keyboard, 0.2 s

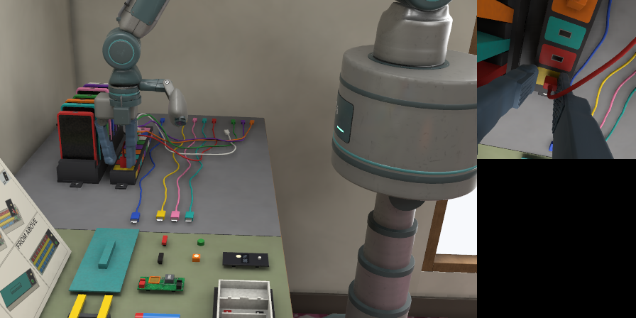R -223 492 1081, 0 100 0, 100 0 1, 25. Base. Camera 539, 2 40 91, 100 -4 0

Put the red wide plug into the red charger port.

> x24
